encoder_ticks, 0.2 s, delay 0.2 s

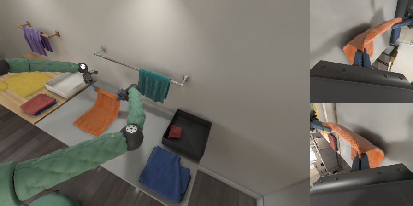R joints 80 34 -95 69 -48 65 -7, 929 -121 155, -16 69 -71, 39 -61 -69, 3. L joints 82 33 -99 68 -45 64 -9, 931 113 156, -17 -68 -71, -40 -61 68, 3. Torso joints 739. Base. Camera 250 -730 1011, 66 26 -70, 45 -89 9
2958,2435,971,2828,1498,2791,1963,3,2986,2423,923,2820,1538,2781,1941,3,739,0,0,2048

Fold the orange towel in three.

2925,2405,972,2764,1498,2789,1920,0,2948,2394,928,2756,1534,2782,1901,0,738,0,0,2048
